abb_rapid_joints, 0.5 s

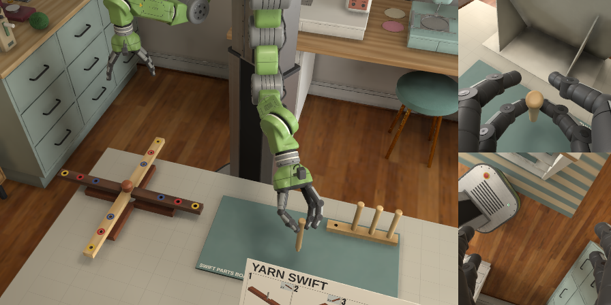R joints -2 -59 88 91 108 164 141, 336 -188 1065, 5 4 -100, 84 -54 2, 126, tips 18 -74 147, 18 74 147, -18 74 147, -18 -74 147. L joints 49 -16 42 91 146 79 -100, 388 630 1062, 35 70 -62, 89 -46 -1, 29, tips 18 22 147, 18 -22 147, -18 -13 148, -18 13 148. Torso joints 821. Base. Camera 968 1012 1991, -47 -52 -71, -74 68 -1
T_ROB_R: MoveAbsJ [-1.6,-59.0,88.1,91.3,107.9,163.8,141.2], vmax, fine, tool0;
T_ROB_R: g_MoveTo 126.1;
T_ROB_R: Set_thumb [18.4,-73.8,146.7];
T_ROB_R: Set_index [18.4,73.6,146.7];
T_ROB_R: Set_middle [-18.4,73.6,146.7];
T_ROB_R: Set_ring [-18.4,-73.6,146.7];
T_ROB_L: MoveAbsJ [49.5,-16.4,41.6,91.4,146.1,78.7,-99.9], vmax, fine, tool0;
T_ROB_L: g_MoveTo 28.6;
T_ROB_L: Set_thumb [18.4,22.2,146.9];
T_ROB_L: Set_index [18.4,-22.5,146.7];
T_ROB_L: Set_middle [-18.4,-13.0,147.9];
T_ROB_L: Set_ring [-18.4,12.9,148.1];
Set_torso [821.4];
Set_base [0.0,0.0,0.0];

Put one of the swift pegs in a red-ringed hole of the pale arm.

T_ROB_R: MoveAbsJ [-1.6,-59.1,88.1,91.4,107.9,163.8,141.2], vmax, fine, tool0;
T_ROB_L: MoveAbsJ [32.9,-13.6,42.6,89.3,143.2,81.3,-98.2], vmax, fine, tool0;
T_ROB_L: g_MoveTo 28.5;
T_ROB_L: Set_thumb [18.4,22.4,147.0];
T_ROB_L: Set_middle [-18.4,1.5,142.1];
T_ROB_L: Set_ring [-18.4,-1.6,142.2];
